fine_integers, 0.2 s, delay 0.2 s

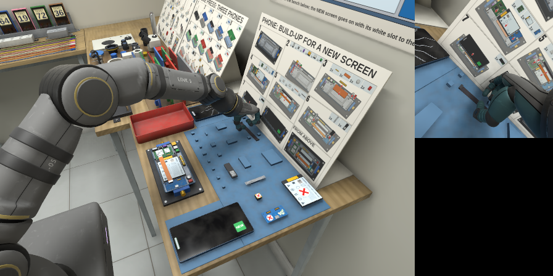R 624 283 14, 10 0 -99, 99 -1 10, 6, tips 14 26 90, 15 53 91, 5 37 63. Base. Camera 302 -228 508, 26 70 -66, 92 -38 -5
62435,28262,1406,21815,21509,1105,584,1447,2623,9040,1496,5269,9132,506,3666,6259,0,0,0

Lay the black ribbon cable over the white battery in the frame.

62639,32783,281,21539,21790,1078,586,1443,2565,9061,1475,5210,9168,545,3677,6313,0,0,0
